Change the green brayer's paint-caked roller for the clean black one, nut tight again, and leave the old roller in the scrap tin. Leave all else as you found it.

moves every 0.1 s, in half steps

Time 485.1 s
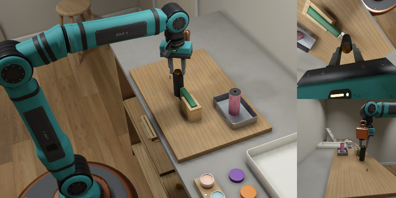C541 R508720545500600500401500516035

R498498500500368502500
R498496500500374502500
R500498500500414500500
R498498499500458500500
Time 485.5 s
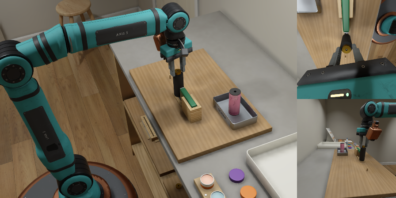C541 R508720545500600500417500444035

hold
R498498499500498500465
hold
hold
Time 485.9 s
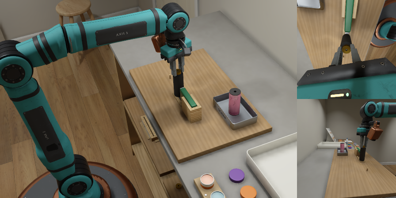C541 R508720545500600500420500440025

hold
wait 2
R497498500500546500500
R497498500500592500500
R498498499500626500500
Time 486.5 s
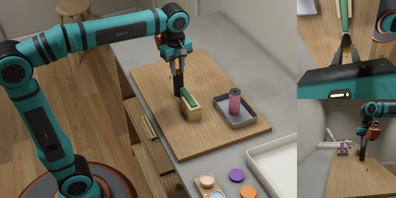C541 R508720545500600499408500462025

R498498499500630500500
R498498500502632500500
R498498500500632498500
R498498498500632498500
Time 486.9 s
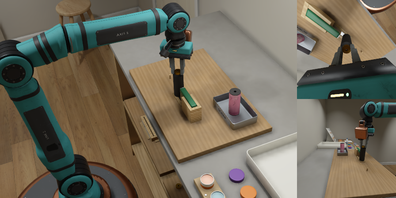C541 R508720545500600500409500542025

R497498499499632498500
R497498500500632500500
R499498499500632500500
R498498499500630500500
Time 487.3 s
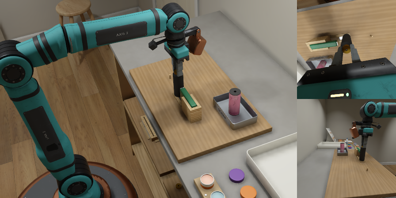C541 R508720545500600500470500595024

R498498499500630500500
R498498500500630500500
R498498500500632500500
R497498499500632500500
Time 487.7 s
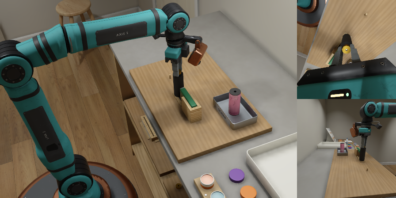C541 R508720545500600500549500587024

R497498499500626500500
R497498500500602500500
R498498499500572500500
R498498499500552500500
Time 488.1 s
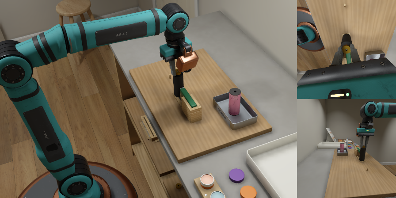C541 R508720545500600500592500538024

R498498499500546500500
R498498499500544500500
R498498500500544500500
R498498500500544500500
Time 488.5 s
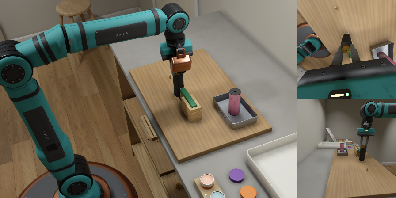C541 R508720545500600500599500511024

R498498500500544500500
R498498500500536500500
R498498500500526500500
R498498498500518500500
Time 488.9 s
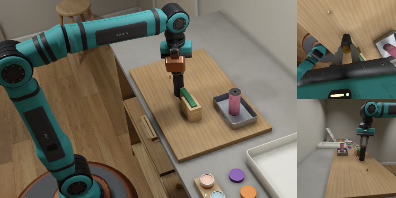C541 R508720545500600500599500490024

R498498500500498500500
hold
hold
hold
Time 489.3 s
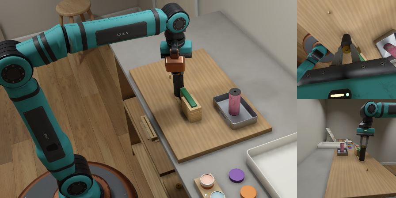C541 R508720545500600500599500490024

hold
R498498498500498500516
hold
hold
hold
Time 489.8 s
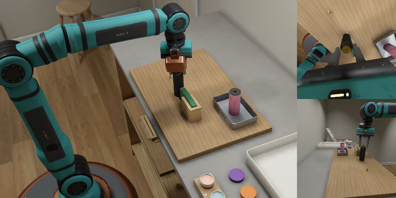C541 R508720545500600500600500490040

R498494500500500500508
R498478500
R498458500500500500529
R492430497
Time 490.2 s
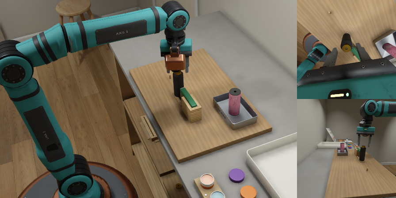C541 R508717545500600500600500490069

R481410494500500500534
R465404487
R454410482500500500512
R454430482
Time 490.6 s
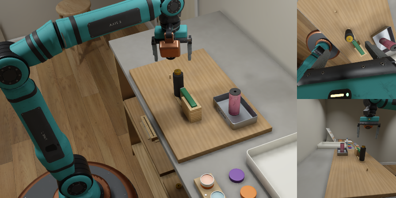C541 R503701543500600500600500490110

R464452485
R479476492500500500500
hold
R496496498
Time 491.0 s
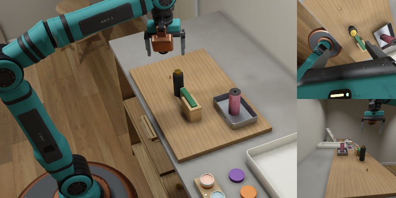C541 R499695541500600500600500490110

hold
hold
hold
hold
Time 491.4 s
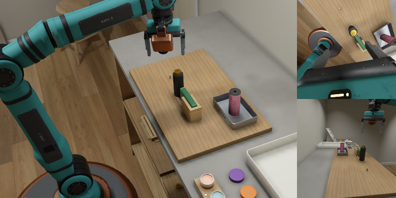C541 R499695541500600500600500490110

hold
hold
hold
hold
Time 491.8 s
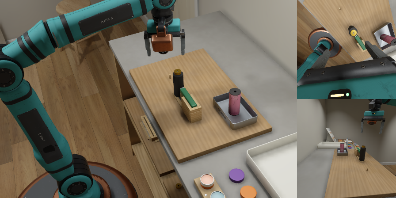C541 R499695541500600500600500490110

done
